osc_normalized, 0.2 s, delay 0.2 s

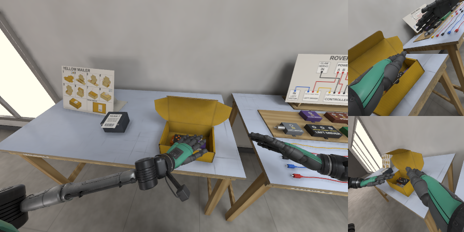R 394 -250 947, -26 84 -47, 93 36 12, 29, tips 56 104 74, 27 143 97, 4 153 102, -18 145 98, -40 124 85. L 404 -8 881, 28 -29 -91, -79 47 -39, 29, tips 56 -103 75, 26 -142 99, 4 -153 103, -17 -142 101, -40 -122 85. Base. Head 8 35. Camera 125 12 1344, 76 11 -64, 14 -99 -1

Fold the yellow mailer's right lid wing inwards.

[0.205, 0.023, 0.104, 0.214, 0.220, -0.084, 0.40, 0.000, 0.000, 0.000, 0.000, 0.000, 0.000, 0.000, 0.000, 0.000, 0.000, 0.000, 0.000, 0.000, 0.000, 0.000, 0.028, -0.060, -0.109, 0.000, 0.000, 0.000, 0.40, 0.000, 0.000, 0.000, 0.000, 0.000, 0.000, 0.000, 0.000, 0.000, 0.000, 0.000, 0.000, 0.000, 0.000, 0.000, 0.000, 0.000, 0.000, 0.000, 0.000]
